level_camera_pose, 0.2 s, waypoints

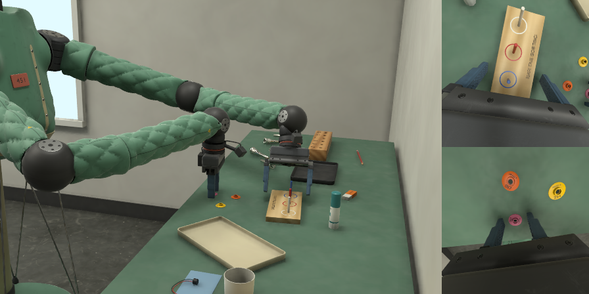R -12 559 1446, 0 100 0, -18 0 -98, 48. L 199 533 1398, -9 87 -49, -98 0 18, 110. Camera 1391, 1 28 96, 100 -2 0
R497640611500600500482500402048 L550633599491587451402500518110

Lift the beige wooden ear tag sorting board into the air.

L550634600491587451402500518110
